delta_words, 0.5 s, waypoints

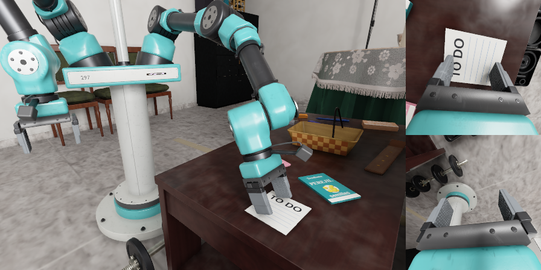R -379 172 489, 0 100 1, -84 0 -54, 94. L 152 303 407, 29 90 -33, -75 0 -66, 74. Camera 822, -1 32 95, 100 4 0

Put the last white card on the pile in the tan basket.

R right 0 L left 10 down 7 away 11 tipaway 4 tipleft 3 open 1
